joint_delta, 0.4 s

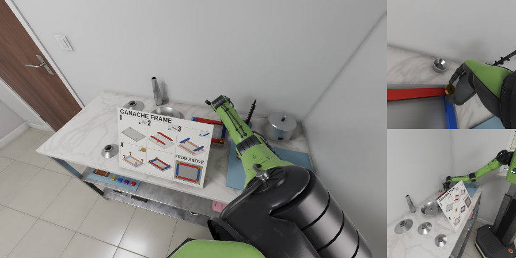R joints 27 39 58 -76 69, 502 -597 43, 0 0 -100, 9 -100 0, 17, tips 13 25 124, 19 71 125, 7 45 69, -10 42 62. Torso joints 797. Base. Head -38 48. Camera 112 -49 690, 53 -41 -74, -62 -79 0

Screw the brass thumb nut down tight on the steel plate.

R500500499500500483t491515500i509485499m500500501r500500499 B500500500
